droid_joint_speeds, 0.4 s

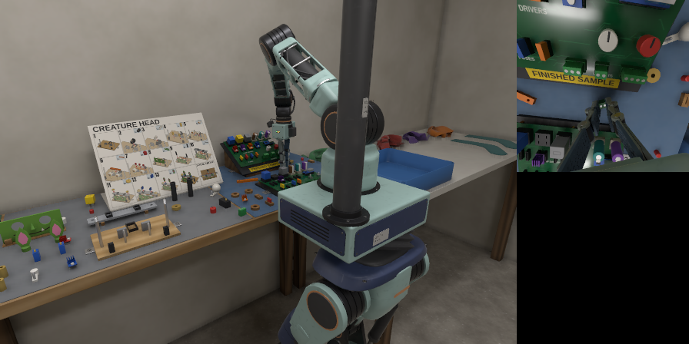R joints 2 54 -34 83 33 54 -66, 562 -229 33, 0 -1 -100, 37 -93 1, 14. Torso joints 394. Base. Camera -444 580 448, 79 -53 -33, -56 -82 -3

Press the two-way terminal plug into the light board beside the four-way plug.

[-0.08, -0.35, -0.11, 0.32, -0.09, 0.05, 0.07, 1.00, 0.000, 0.000, 0.000, 0.000]
